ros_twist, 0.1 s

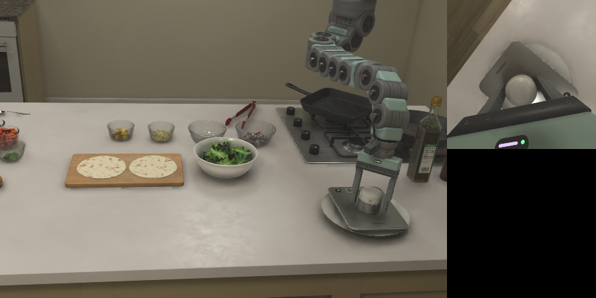R 390 613 63, 14 12 -98, 62 -78 0, 77. Base. Camera 1275 1623 831, -35 -83 -44, -93 36 6

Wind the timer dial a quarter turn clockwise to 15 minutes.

twist: {linear: {x: -0.009, y: -0.011, z: 0.073}, angular: {x: -0.31, y: 0.33, z: 0.01}}
gripper: {position: 0.077}
cmd_vel: {linear: {x: 0.000, y: 0.000}, angular: {z: 0.00}}
